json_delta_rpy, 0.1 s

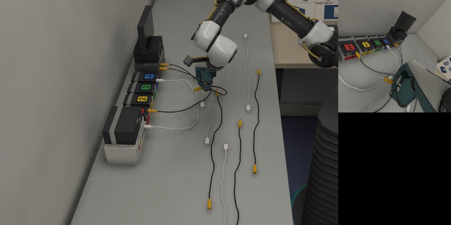R 366 -482 987, 6 -3 -100, -56 -83 -1, 0, tips 17 35 107, 20 49 108, 7 44 68, -10 41 60, -21 40 54. Base. Camera 1326 207 1815, -59 -52 -62, -61 79 -8

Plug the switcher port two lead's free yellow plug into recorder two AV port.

{"arm": {"position": {"x": 1.3, "y": -18.8, "z": -12.8}, "rotation": {"roll": 0.3, "pitch": 0.0, "yaw": -3.9}, "grip": 0.01, "index": {"index_x": 0.6, "index_y": -1.0, "index_z": -1.0}}}
